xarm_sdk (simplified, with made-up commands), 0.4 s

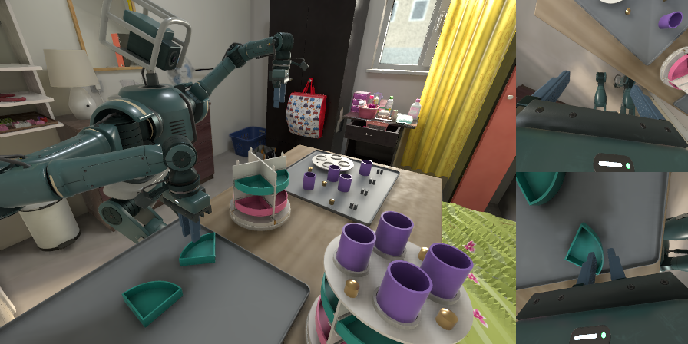R 297 -389 851, 0 0 -100, -89 47 0, 22. L 460 170 1067, 0 0 -100, -12 -99 0, 110. Base. Camera 515 -791 1240, -13 88 -46, 99 15 2
right.set_servo_cartesian([297.3, -389.5, 851.0, -180.0, -0.2, -117.7])
right.set_gripper_position(173)
left.set_servo_cartesian([460.1, 170.0, 1067.2, 179.9, 0.0, -6.9])
left.set_gripper_position(848)
base.move(0.0, 0.0, 0.0)

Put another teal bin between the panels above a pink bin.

right.set_servo_cartesian([298.0, -390.3, 825.8, -180.1, -0.2, -117.7])
right.set_gripper_position(3)
left.set_servo_cartesian([460.3, 170.0, 1066.9, 179.9, 0.0, -6.9])
base.move(0.0, 0.1, 0.0)
